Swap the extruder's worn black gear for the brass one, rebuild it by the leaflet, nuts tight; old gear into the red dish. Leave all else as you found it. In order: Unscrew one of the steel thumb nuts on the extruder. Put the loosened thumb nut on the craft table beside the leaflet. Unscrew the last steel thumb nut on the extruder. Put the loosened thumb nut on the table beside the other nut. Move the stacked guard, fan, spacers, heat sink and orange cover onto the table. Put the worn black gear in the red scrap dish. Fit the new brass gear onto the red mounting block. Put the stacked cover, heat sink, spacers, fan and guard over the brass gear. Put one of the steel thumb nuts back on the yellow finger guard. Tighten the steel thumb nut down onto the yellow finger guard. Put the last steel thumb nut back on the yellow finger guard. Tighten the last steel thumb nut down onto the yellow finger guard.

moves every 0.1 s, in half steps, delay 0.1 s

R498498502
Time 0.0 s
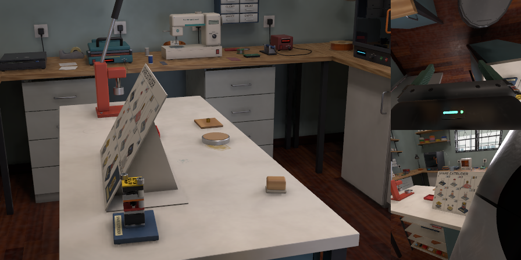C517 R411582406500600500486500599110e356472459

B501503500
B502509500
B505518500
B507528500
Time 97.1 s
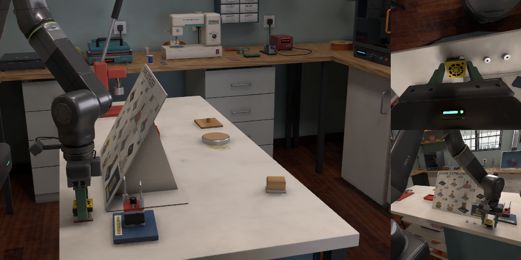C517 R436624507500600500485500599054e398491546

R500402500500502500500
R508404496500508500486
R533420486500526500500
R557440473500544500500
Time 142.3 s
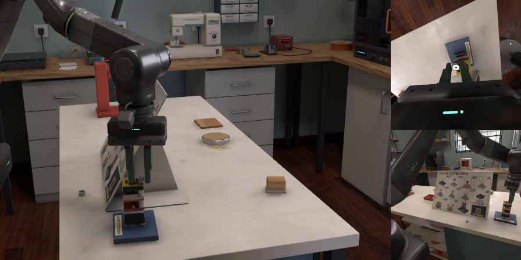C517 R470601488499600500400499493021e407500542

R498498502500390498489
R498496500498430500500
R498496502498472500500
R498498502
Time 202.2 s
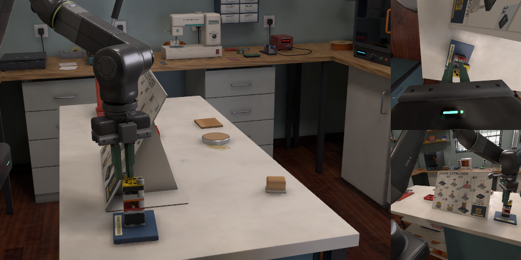C517 R461601495500600500593500538014e401493546

R498498500500618500500
R498498500500616500500
R498498500500616500500
R498498500498618500500
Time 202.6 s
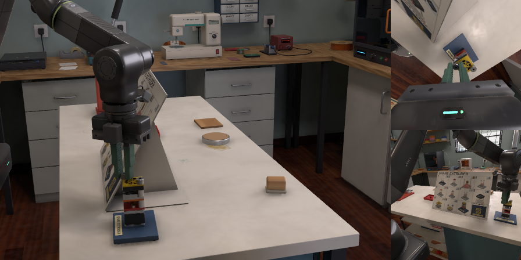C517 R461601495500600500587500451014e401493546

R498498500498618500500
R498498502500616500500
R498498502500616498500
R498498500498610500510
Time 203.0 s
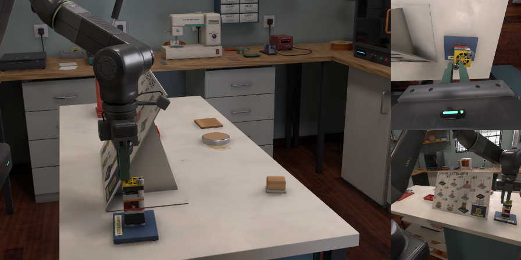C517 R461601495500600500517500401014e401493546

R498498500500572500507
R498498500500528500500
hold
R498498502498492500500
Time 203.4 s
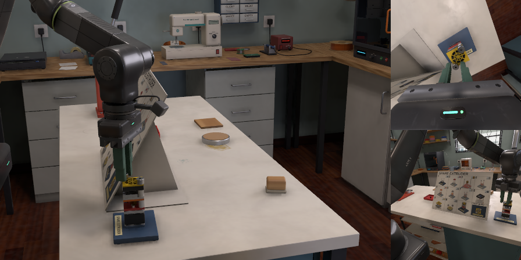C517 R461601495500600500473500404024e401493546

R498498504500452498500
R498498504500406500500
R498498500500386500500
R498498502500384500500
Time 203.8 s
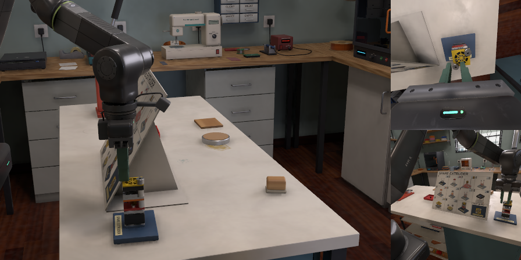C517 R461601495500600500521500402021e401493546

R498498502500384500500
R498498502500382500500
R498498502500382500500
R498498502500384500500
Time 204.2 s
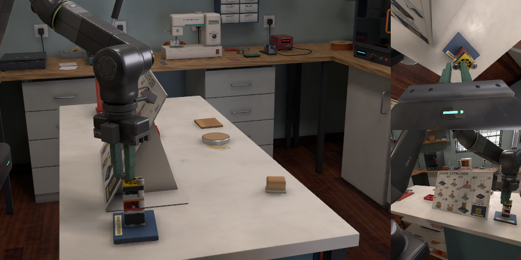C517 R461601495500600500589500455021e401493546

R498498502500384500500
R498498502500382500500
R498498502500382500500
R498498500500384500500
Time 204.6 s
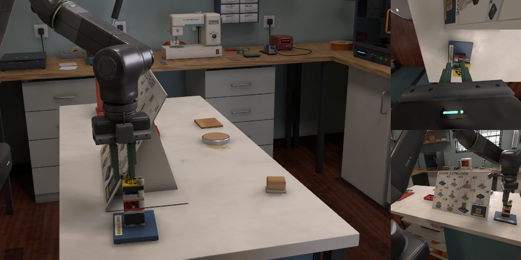C517 R461601495500600500591500541021e401493546

R498498500500384500500
R498498502500382500500
R498498502500382500500
R498498502500384500500
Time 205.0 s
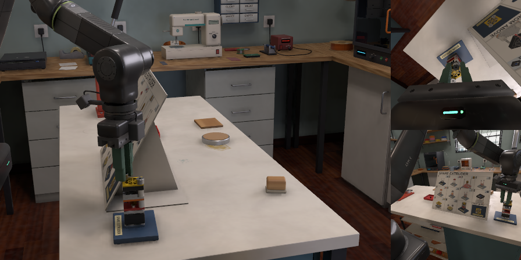C517 R461601495500600500525500597021e401493546

R498498502500384500500
R498498502500382500500
R498498502500382500500
R498498502500384500500
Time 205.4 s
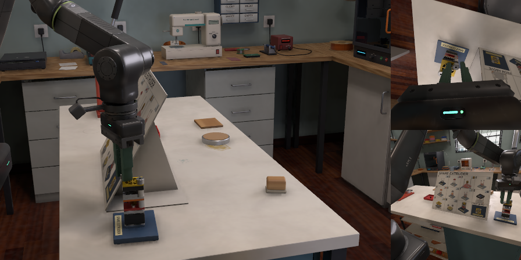C517 R461601495500600500440499580021e401493546

R498498502500384500500
R498498502500382498500
R498498502500382498500
R498498500498384500500
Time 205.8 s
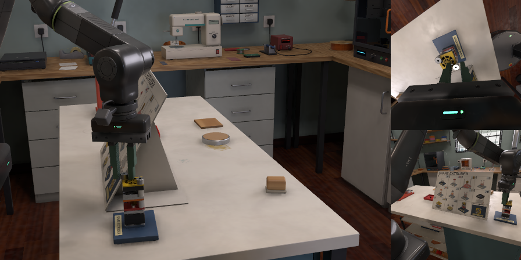C517 R461601495500600501400500504021e401493546

R498498500498384500500
R498498502500390500489
R498496502500430500500
R498498502500472500500
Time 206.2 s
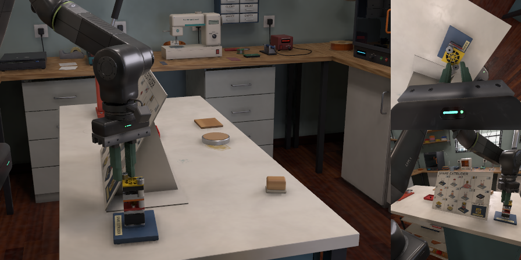C517 R461601495500600500429500430021e401493546

R498498502
hold
hold
R498498502500500500495
R498498502500500500504
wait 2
R498498502500550498500
R498498502500600498500
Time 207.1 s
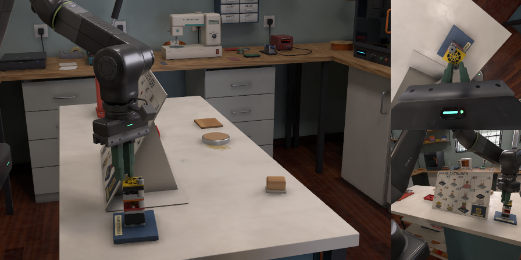C517 R461601495500600500433500425015e401493546

R498498502500616500500
R498498502500616500500
R498498502500616500500
R498498502500616500500
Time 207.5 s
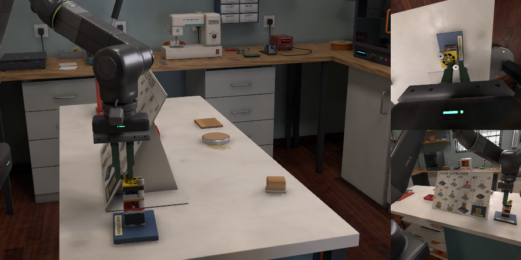C517 R461601495500600500400500497015e401493546

R498498502500616500500
R498498502500618500500
R498498502500618500500
R500498502500616500500
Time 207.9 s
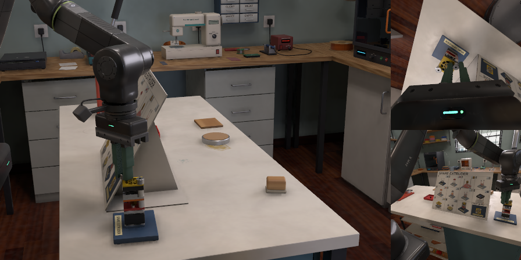C517 R461601495500600500435500576015e401493546

R500498500500616500500
R500498500500618498500
R500498500500618498500
R500498500500616500500
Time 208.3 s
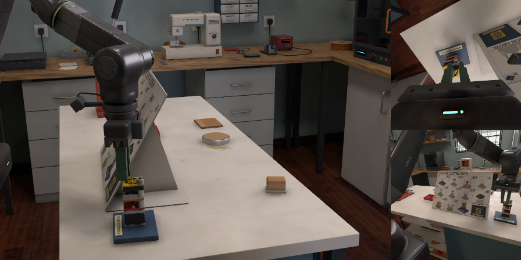C517 R461601495500600500518500598015e401493546

R500498500500616500500
R500498500498618498500
R500498500498618498500
R498498500500616498500
